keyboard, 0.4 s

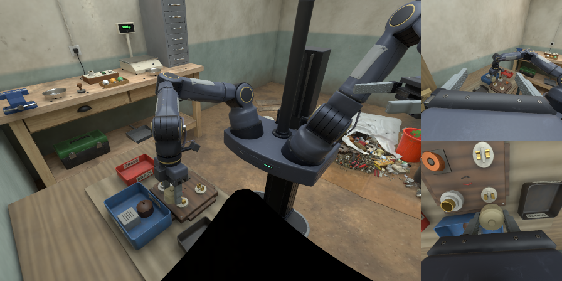R -129 492 464, -4 99 -12, 68 -6 -73, 50. L 324 158 400, -99 7 10, 10 7 99, 110. Base. Camera 591, -1 54 84, 100 2 0

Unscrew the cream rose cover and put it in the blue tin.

R> a27 r4 s23 k8 e44 l8 x10
